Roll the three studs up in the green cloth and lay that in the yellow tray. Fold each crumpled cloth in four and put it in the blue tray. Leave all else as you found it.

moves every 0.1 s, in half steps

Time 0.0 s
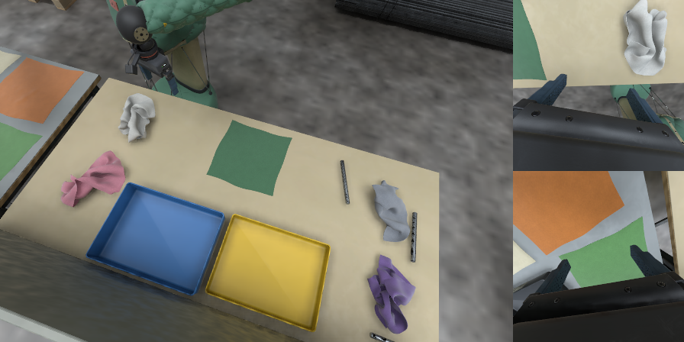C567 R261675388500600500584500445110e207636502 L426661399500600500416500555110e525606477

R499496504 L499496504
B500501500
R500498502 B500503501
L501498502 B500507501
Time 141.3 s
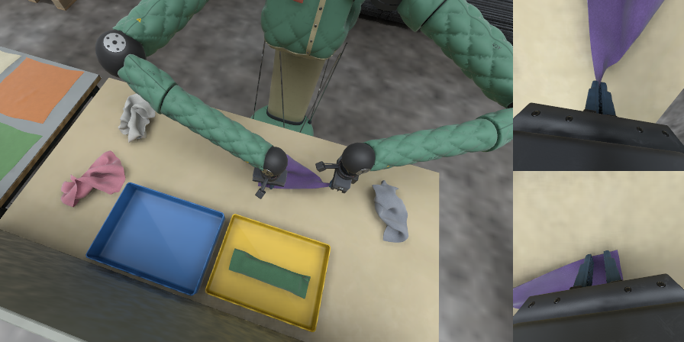C567 R520709323500600500402500519020e417613384 L579697320500600500532500595002e699619351

R501504502500500502494
R503504503
R503504503500500500495
Re513502491
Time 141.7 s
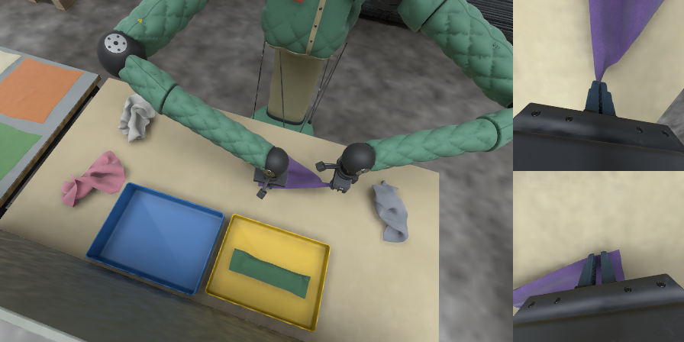C567 R521709323500600500402500519010e418613383 L579697320500600500532500595002e699619351

R503504503500500500497
hold
R503504503498500501495
hold
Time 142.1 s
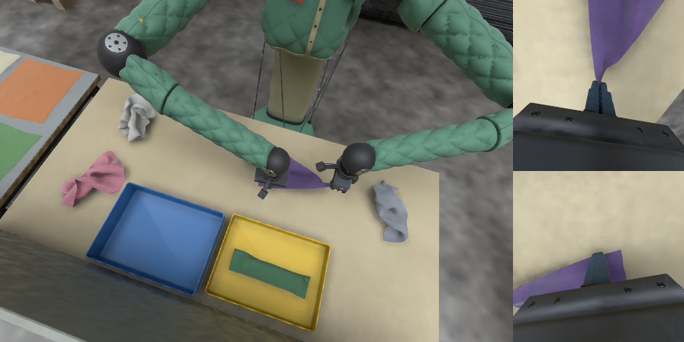C567 R522709323500600499402500519000e419612382 L579697320500600500532500595002e699620351

R503504503
hold
hold
hold
R492498506
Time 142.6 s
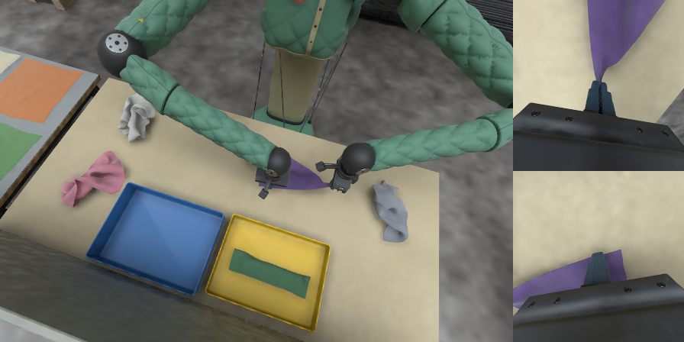C567 R522709323499600499402500519000e419612382 L579697320500600500532500595002e699620351

R486490507
R477490509
R473492510
R475500508
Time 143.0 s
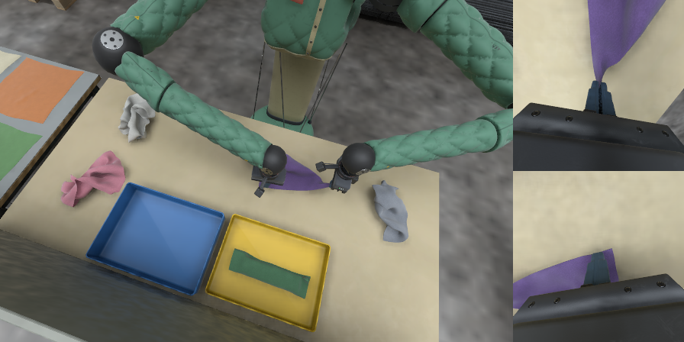C567 R518708324499600499402500519000e415611385 L579697320500600500532500595002e699620351

R482504506
R490506506
R495506503
hold
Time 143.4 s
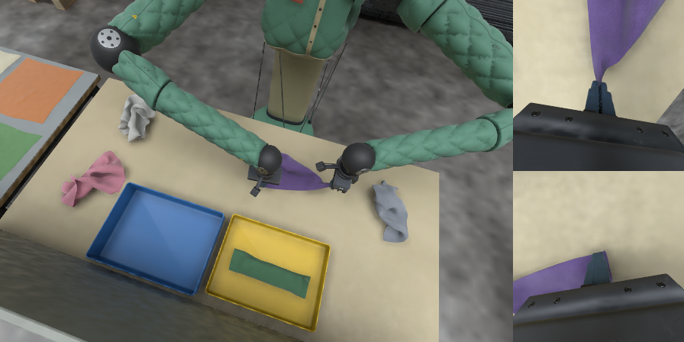C567 R516709324499600499402500519000e414612386 L579697320500600500532500595002e699619351

hold
R499502496
R500502485500498500500
R500502477500494500500
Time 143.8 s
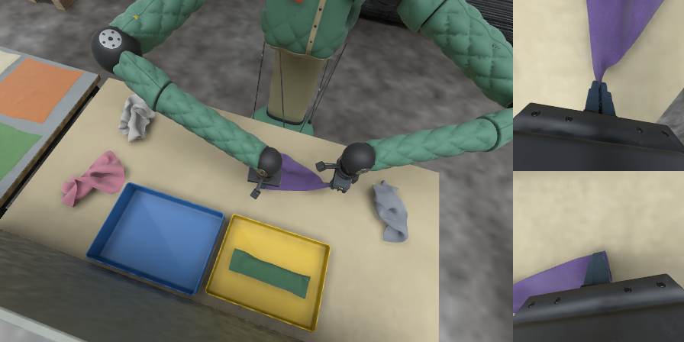C567 R516709322500600500402500518000e415612385 L579697320500600500532500595002e699620351

R500502475500494500500
R501502473500494500500
R500502475500496500500
R499502479500496500500
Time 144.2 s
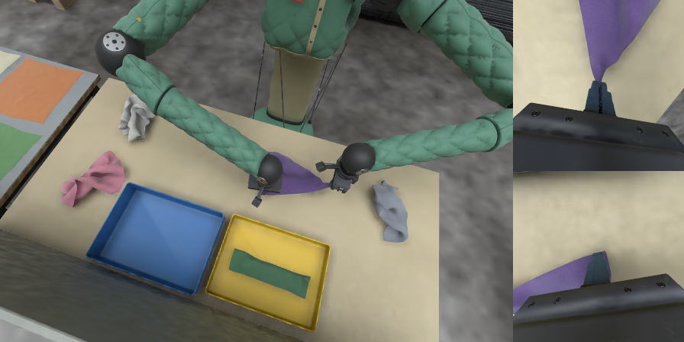C567 R516709316500600500401500514000e417612383 L579697320500600500532500595002e699620351

R500502484
R500502492498498500500
hold
hold
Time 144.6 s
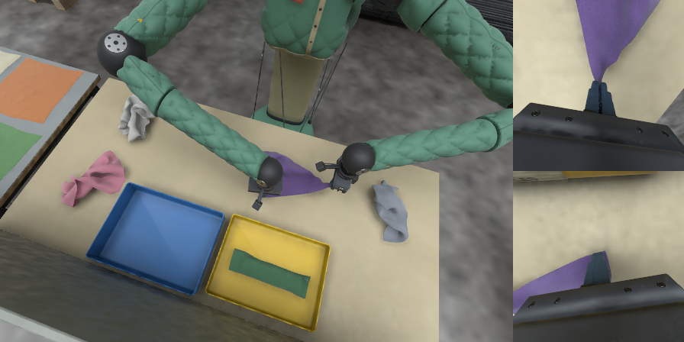C567 R516709315500600500401500513000e418612383 L579697320500600500532500595002e699620351

R502494500500498500511
R506486501500496500525
R510482501500494500500e515494489
R512482501500492500520e518494488
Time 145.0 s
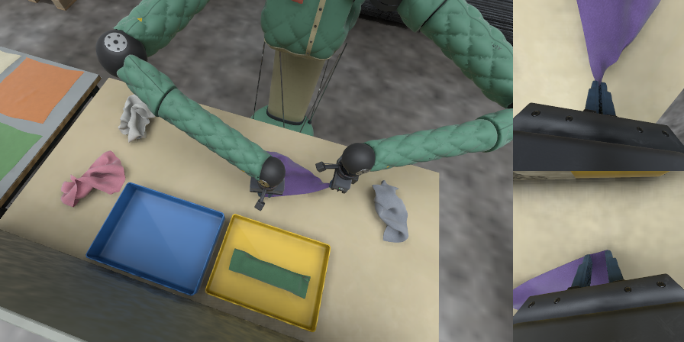C567 R518708314500600500401500510025e419611382 L579697320500600500532500595002e699619351

R512486501498490500500e518498488
R510492502498492500500
R506494501500494500500
hold
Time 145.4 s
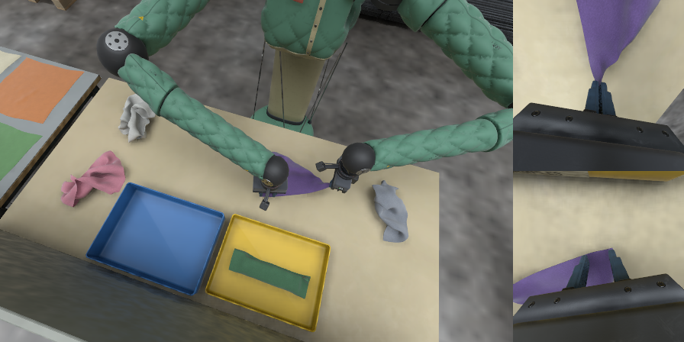C567 R520706314500600500400500504036e420610381 L579697320500600500532500595002e699619351

hold
hold
R498502501
R498506501
R498510501500498500500
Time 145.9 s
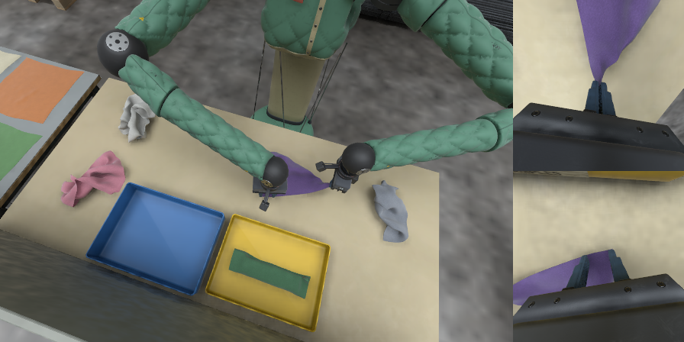C567 R520707314500600500400500504036e420610381 L579697320500600500532500595002e699619351

R498512501
R497512503
R497508503
hold
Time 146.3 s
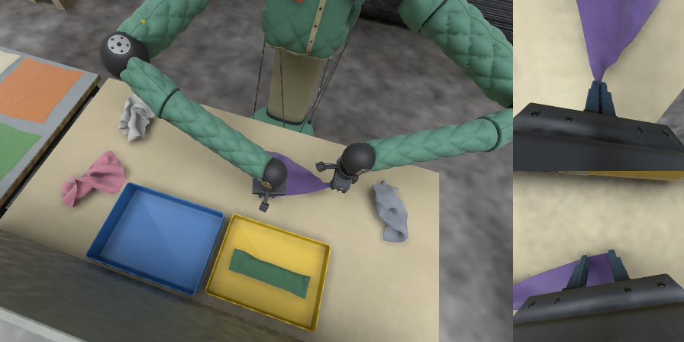C567 R520709314500600500400500503036e421612381 L579697320500600500532500595002e699619351

hold
R500502502500498500494
R501502502500498500490
hold
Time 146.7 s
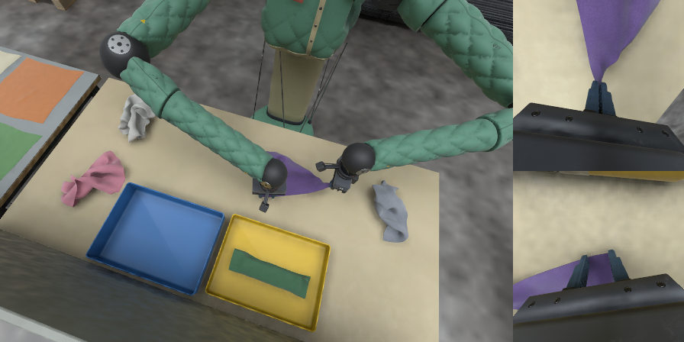C567 R520709314500600500400500502027e421612381 L579697320500600500532500595002e699619351

R503502503500500502492
hold
R503502503500500500495
R503502505
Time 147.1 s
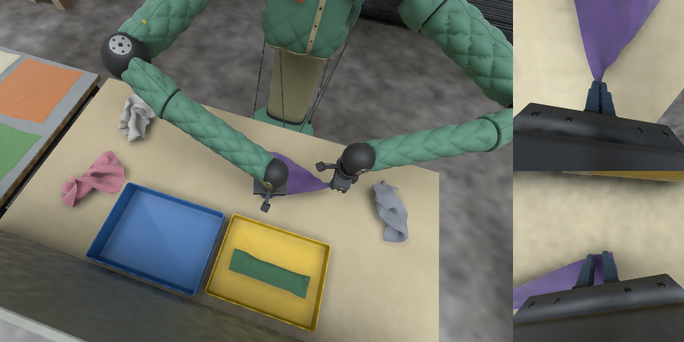C567 R520709314500600500400500502015e422612380 L579697320500600500532500595002e699619351

R503502505500500500495
R505502503
R505502503498500500496
hold
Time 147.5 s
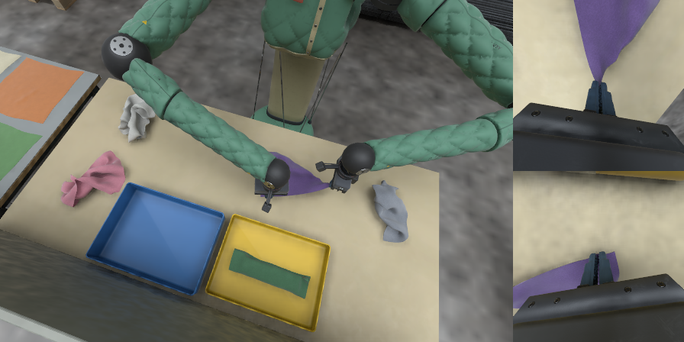C567 R521709314500600500400500502005e422612380 L579697320500600500532500595002e699619351

R501502504500500500495
R503502503
R503502503
hold
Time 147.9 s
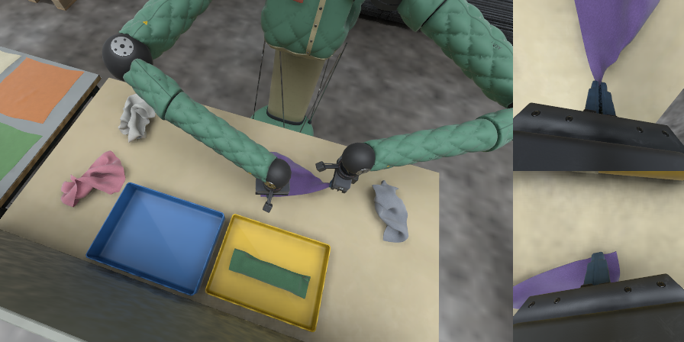C567 R522709313500600500400500502000e423612380 L579697320500600500532500595002e699619351

R501502504
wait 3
R499498504500500500510
R497492503500500500517
R495490503
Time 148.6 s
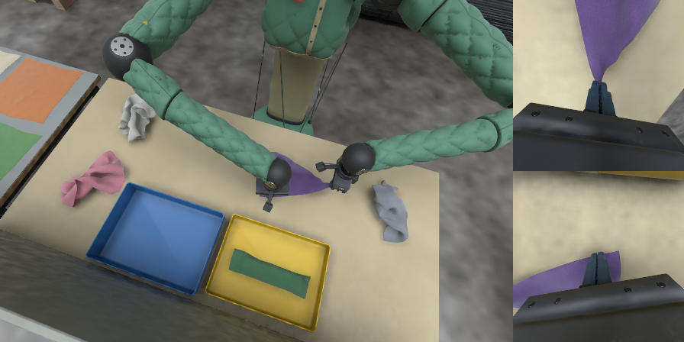C567 R522709314499600500400499502012e423612380 L579697320500600500532500595002e699619351

R495488505500500498529
R493488504
R489490503498500500508
R489494501
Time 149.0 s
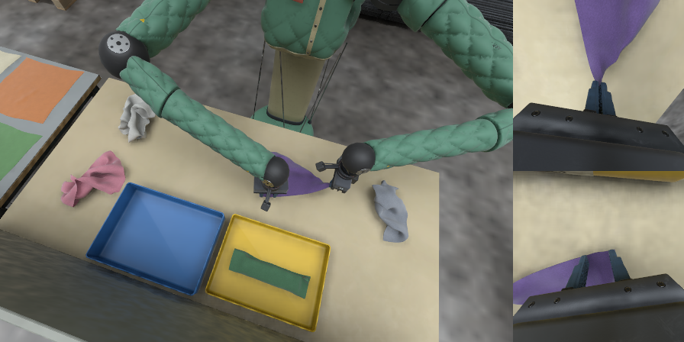C567 R520707314500600499400500502038e421611381 L579697320500600500532500595002e699619351

R491496502
hold
R498496501
hold
hold
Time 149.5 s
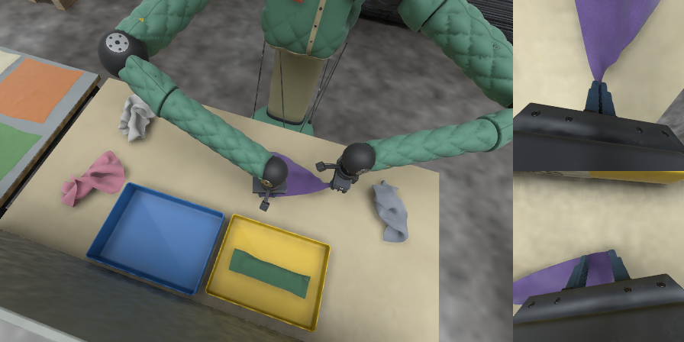C567 R520707314500600499400500502038e420611381 L579697320500600500532500595002e699619351

R497498503500492498500
R497498505500484498500
R496498507500476500500
R496496507500472502500e510496492
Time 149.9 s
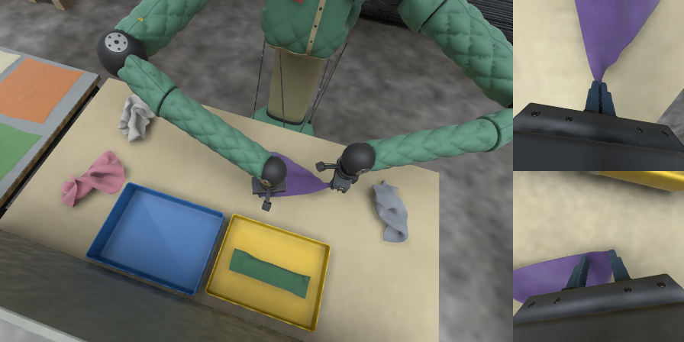C567 R519707314501600500401500488038e419611382 L579697320500600500532500595002e699619351

R496496507500468500500
R498496508500466500503
R496498507500464500500
R496498507500464500500
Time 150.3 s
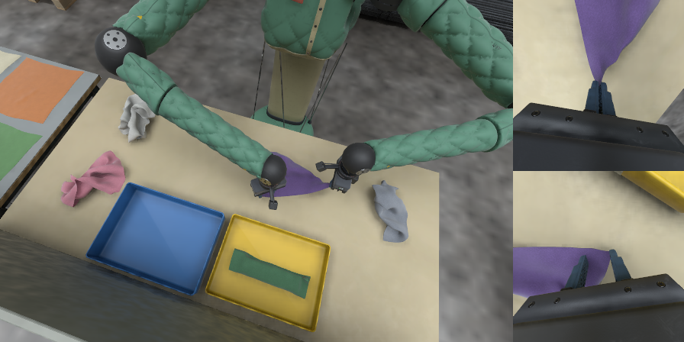C567 R519707315500600500406500466040e419609382 L579697320500600500532500595002e699619351

R496498509500464500500
R498498508500466500500e507502496
R497496505500470500500e510498492
R497496505500474500500
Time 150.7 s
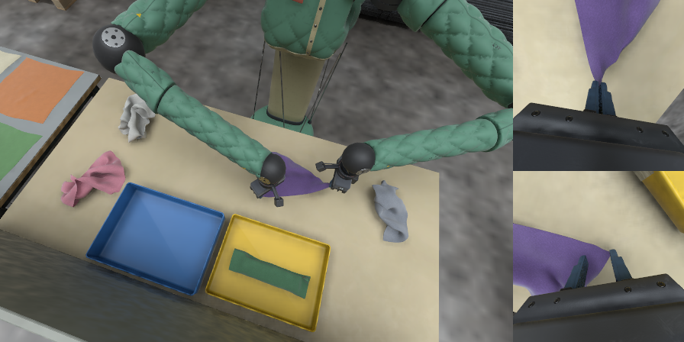C567 R518707316500600500419500441041e419608382 L579697320500600500532500595002e699619351

R498498508500478500500
R497496505500484500500
R497498503500492500500
hold
